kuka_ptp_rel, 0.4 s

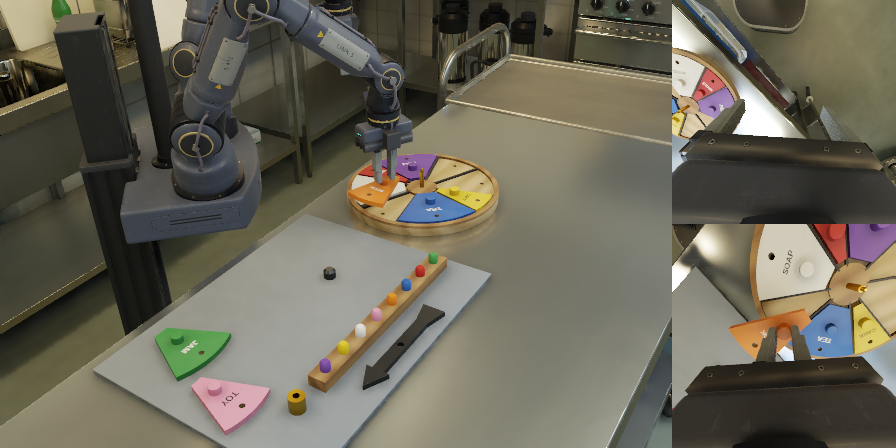R joints 7 24 2 106 -27 52 87, 434 -273 954, -1 0 -100, 97 26 -1, 20. L joints -28 19 -5 99 -18 70 30, 413 114 1078, 0 0 -100, 0 100 0, 110. Torso joints 537. Base. Camera 147 -1597 1666, 11 85 -52, 98 -17 -6

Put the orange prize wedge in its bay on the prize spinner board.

R: PTP_REL {A1 -1.77, A2 8.31, A3 -0.40, A4 -4.73, A5 -1.33, A6 -2.67, A7 4.51}
R: GRIP(0.4)
L: PTP_REL {A1 -0.03, A2 -0.08, A3 0.01, A4 0.08, A5 -0.01, A6 0.00, A7 0.04}
